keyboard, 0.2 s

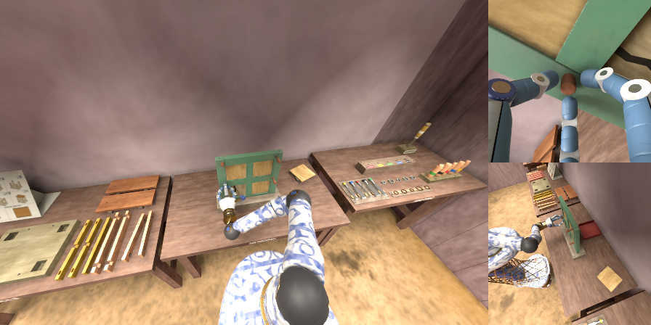R -105 725 573, -20 -3 98, -1 100 3, 27, tips 0 -21 147, 19 11 147, -19 11 147. Base. Head -10 43. Camera 937, 0 68 73, 100 0 0

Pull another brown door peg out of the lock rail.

> a1 w1
